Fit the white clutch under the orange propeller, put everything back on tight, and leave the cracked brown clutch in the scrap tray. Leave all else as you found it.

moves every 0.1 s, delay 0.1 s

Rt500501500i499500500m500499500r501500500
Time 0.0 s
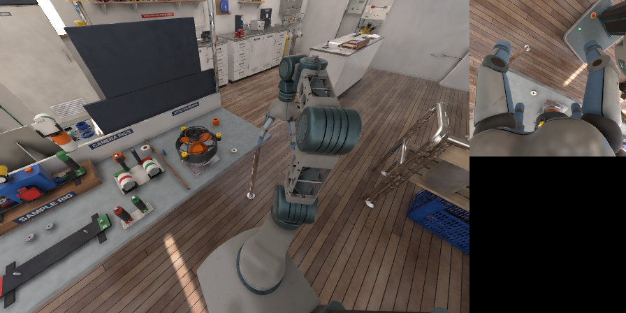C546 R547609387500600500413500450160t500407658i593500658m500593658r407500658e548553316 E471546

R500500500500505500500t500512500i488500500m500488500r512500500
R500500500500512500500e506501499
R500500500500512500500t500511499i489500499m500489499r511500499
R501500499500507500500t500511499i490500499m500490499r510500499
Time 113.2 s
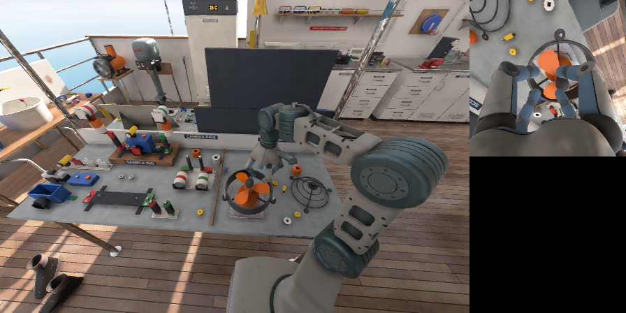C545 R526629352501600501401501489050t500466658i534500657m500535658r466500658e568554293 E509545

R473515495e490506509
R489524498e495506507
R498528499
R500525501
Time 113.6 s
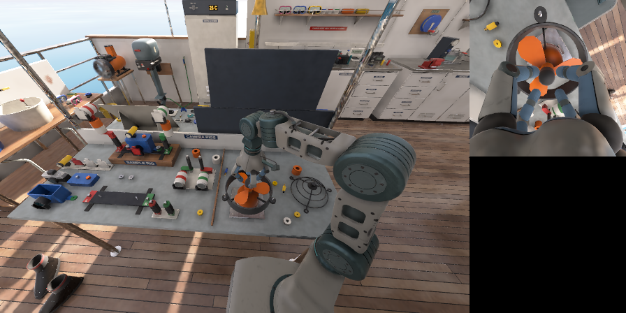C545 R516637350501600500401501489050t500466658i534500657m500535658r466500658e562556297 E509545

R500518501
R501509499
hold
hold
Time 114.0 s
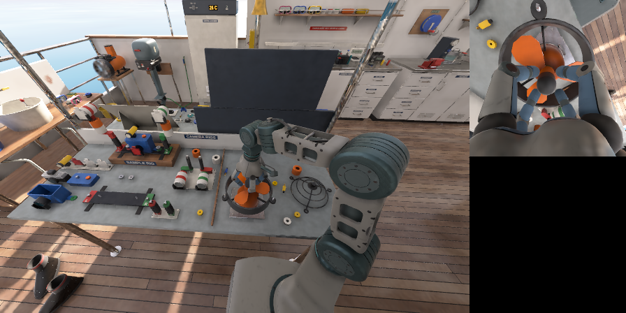C545 R516643350500600500401500489050t500466658i534500657m500535658r466500658e561556298 E509545

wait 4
R501500500
hold
R501500500
hold
hold
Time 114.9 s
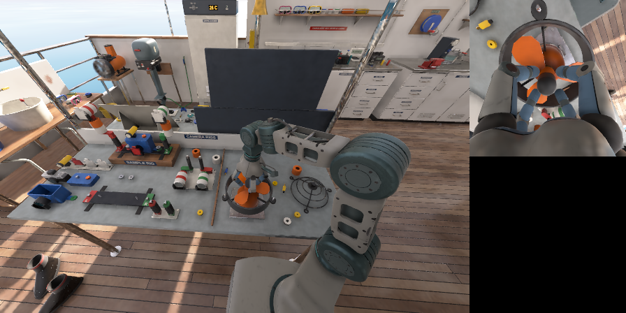C545 R516643350500600500401500489050t500466658i534500657m500535658r466500658e562556298 E509545

Rt500513500i489500500m500488500r512500500
hold
Rt500512500i488500500m500487500r513500500
Rt500506497i494500497m500493497r509500496
Rt500517489i478500487m500476486r526500485
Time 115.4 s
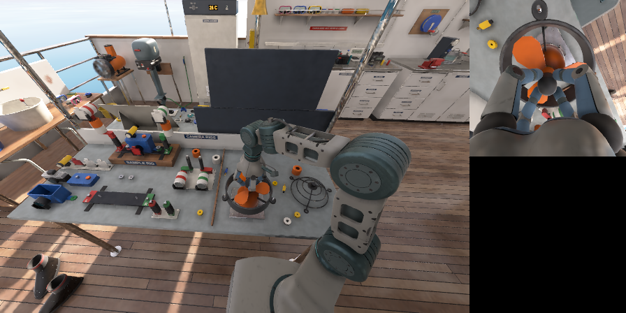C545 R516643350500600500401500489033t500474659i525500658m500526659r473500659e562556298 E509545

Rt500528482i465500475m500462473r540500472
Rt500530481i462500473m500459470r543500469
Rm500460471
hold
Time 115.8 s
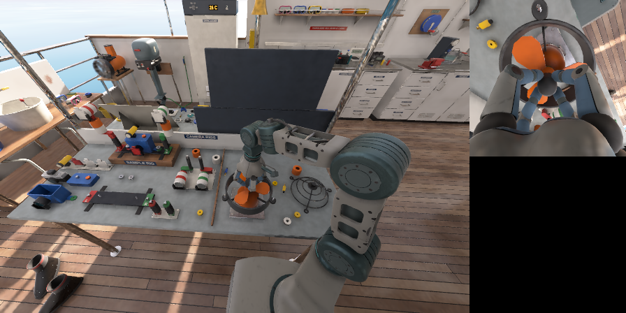C545 R516643350500600500401500489030t500476657i523500656m500524657r474500657e562556298 E509545

Rt500529483
hold
R499497500
R499494500
R499492500
R500494500
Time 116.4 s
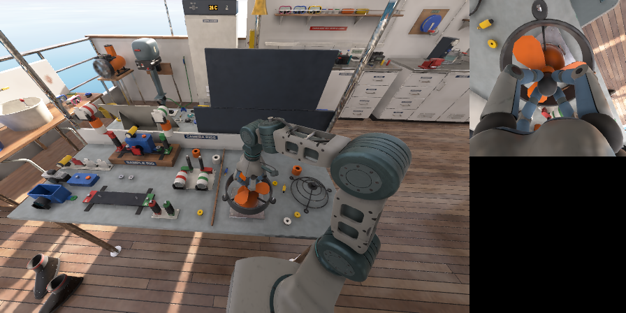C545 R516642350500600500401500489030t500476657i523500656m500524657r474500657e562556298 E509545

R500494500t500524486i469500480m499466477r536500476
R501493500t500520489i474499485m499471482r531499481
R500492500i474499485m499471482
R500492500i474499485r532499481
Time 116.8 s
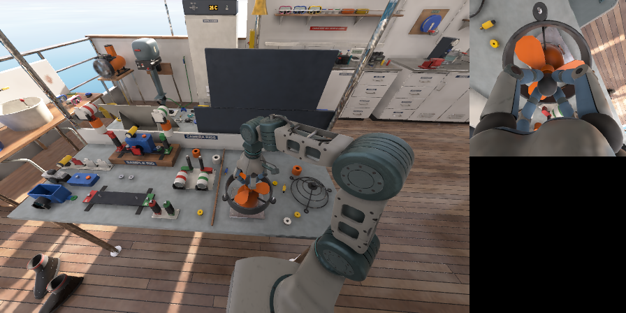C545 R516639350500600500401500489030t500475656i523500656m500525657r474500657e562556297 E509545

R504492500
R511492499
R525495499
R540501499
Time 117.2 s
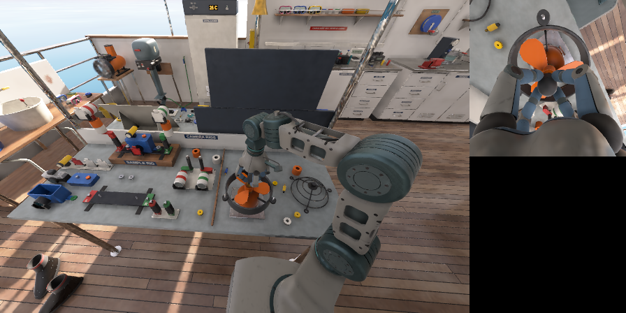C545 R520636350500600500401500489030t500475656i524500656m500525657r474500657e564555296 E509545

R553507499
R561512498
R563519498t500523488i470499482m499466479r536499477
R561527498t500526486i466499478m499463475r539499473
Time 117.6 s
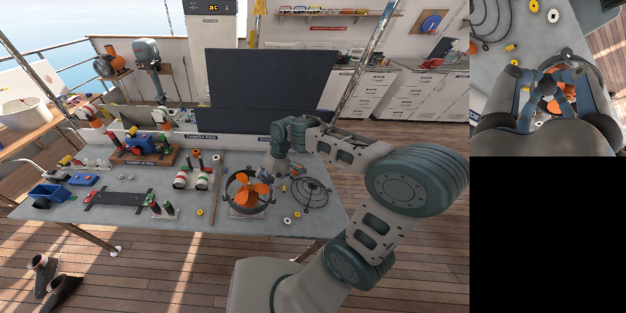C545 R542640350500600500401500489030t500475656i523500656m500525657r474500657e573554289 E509545

R553537498t500528483i463499474m499459471r543499469
R542548499i463499474m499460471r543499469
R527555500i463499474m499460471r542499469
R512559500t500528484i463499474m499460471r542499469
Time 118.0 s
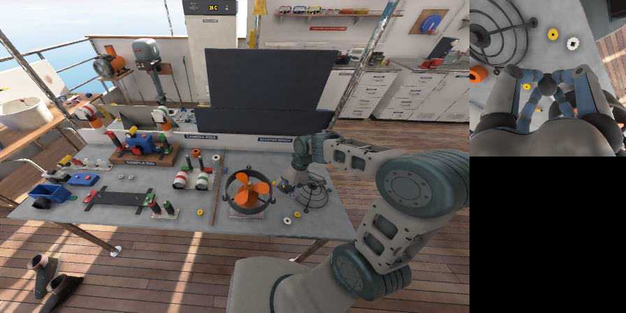C545 R563657349500600500401500489030t500476656i523500656m500525657r474500657e579555288 E509545

R503554500
R499543500e495515522
R499530500e496512516
R500521499i463499475m499460471r542499469
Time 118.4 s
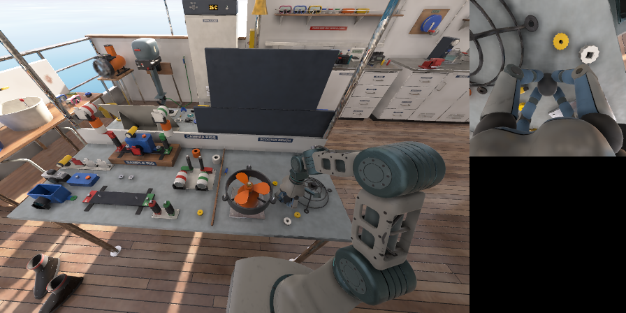C545 R565678349500600499401500489030t500476656i523500656m500525657r475500657e577560299 E509545

R499513501i463499475m499460471r543499469
R499506501t500523488i469499481m499465478r537499476
Rt500520491i474499486m498471483r532499481
Ri474499485m498470482r532499480
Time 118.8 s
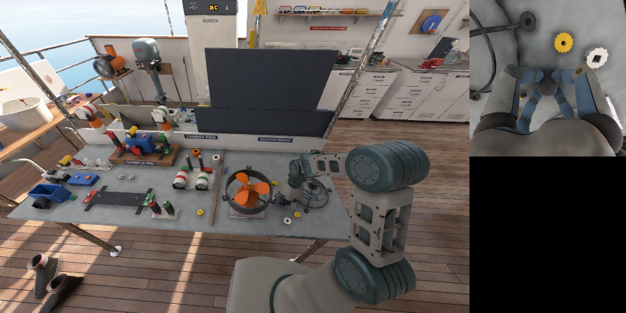C545 R565682349500600500401500489030t500476656i523500656m500525657r474500657e576563303 E509545

Ri474499485m498470482r532499480
Rt500520490i474499485m498470482r532499480
Rt500516493i480499490m499477488r525499487
Rt500505498i493500497m499492497r509500496
Rt500499500i501500500m500501500r499500500
Rt500497500i503500500m500503500r497500500
R500498500t500495500i505500500m500505500r496500500
R500494500t500492500i508500500m500507500r493500500
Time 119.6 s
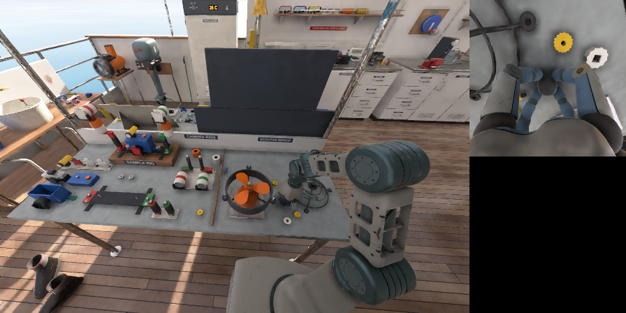C545 R565682349500600500401500489035t500473657i526500656m500527657r472500657e576563303 E509545

R500488499t500494500i507500501r495500500
R500479500
R500473500
R500481500
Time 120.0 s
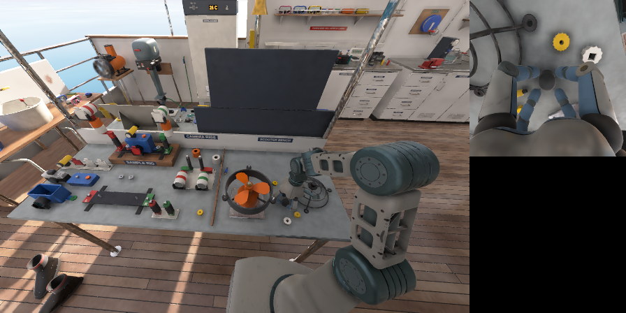C545 R565677349500600500401500489049t500466657i533500657m500534657r466500657e577560300 E509545

hold
hold
hold
R500487500
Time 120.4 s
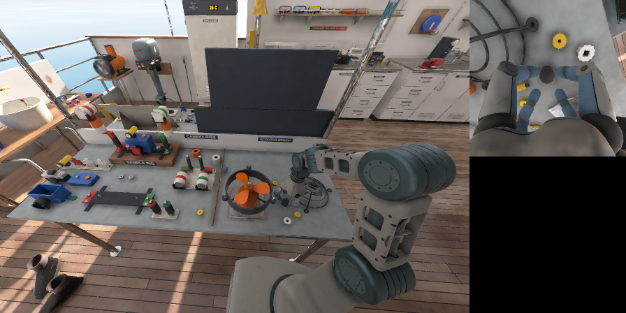C545 R565672349500600500401500489049t500466657i534500657m500534657r466500657e577559297 E509545

R500473500
R501457498
R501447494
R502442483
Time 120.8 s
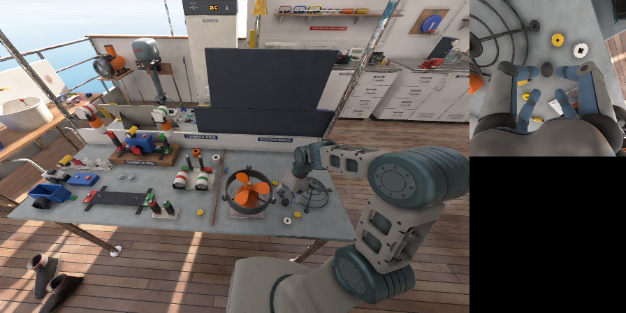C545 R565662349500600500401500489049t500466657i534500657m500534657r466500657e579556290 E509545

R503442472
R504445464
R505449462
R504458467
